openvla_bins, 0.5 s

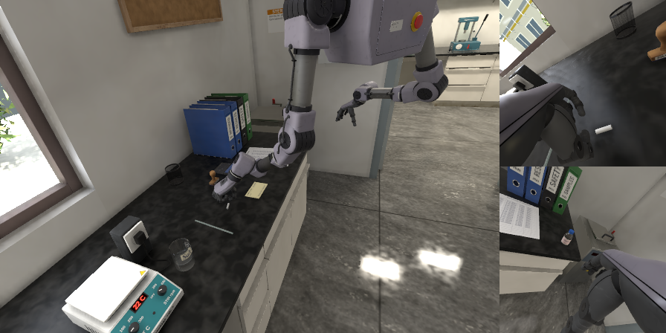R 555 -259 1447, 10 85 51, -52 -39 76, 96, tips 15 -12 123, 26 106 124, 5 106 125, -16 106 122, -40 102 103. L -110 158 1146, 10 85 51, 99 -15 5, 14, tips 16 -26 108, 23 -66 110, 5 -44 74, -11 -40 66, -27 -37 59. Base. Camera 758, -10 -85 -51

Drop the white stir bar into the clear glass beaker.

128 128 128 128 128 128 255 128 128 128 128 128 128 128 128 128 128 128 128 128 128 128 133 151 153 128 128 128 36 128 128 128 128 128 128 128 128 128 128 128 128 128 128 128 128 128 128
